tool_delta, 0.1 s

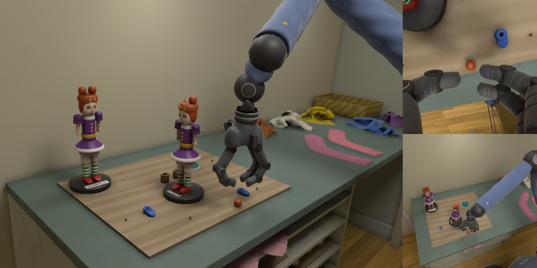R 128 410 887, 0 100 0, 89 0 46, 24, tips 0 -24 159, 15 23 160, -15 22 160. Camera 488, 2 30 95, 100 -6 0

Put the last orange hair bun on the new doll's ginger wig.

R500500525500500500501t500500500i500500500m500500500
